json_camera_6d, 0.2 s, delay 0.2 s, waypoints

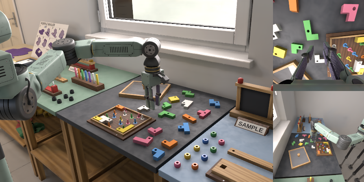R 76 52 1184, 7 91 40, -77 30 -56, 31. Base. Camera 590, -8 -91 -40
{"arm": {"position": [0.076, 0.052, 1.184], "rotation": [0.633, 0.270, -0.725, -0.771, 0.302, -0.560], "gripper": 0.031}, "base": [0.000, 0.000, 0.000]}

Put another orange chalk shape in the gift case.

{"arm": {"position": [0.125, 0.058, 1.163], "rotation": [0.605, 0.276, -0.747, -0.792, 0.300, -0.532], "gripper": 0.031}, "base": [0.000, 0.000, 0.000]}
